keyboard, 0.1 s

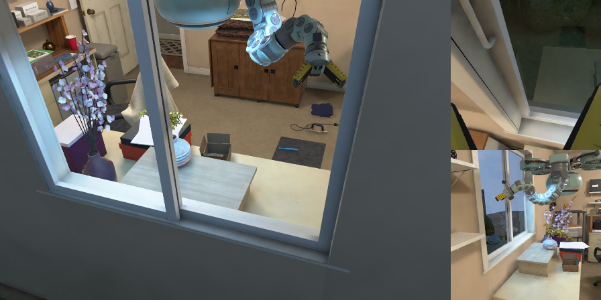R 249 464 931, -5 50 -87, -100 -1 5, 87. Camera 1216, -2 59 81, 100 3 0

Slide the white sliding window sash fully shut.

esc
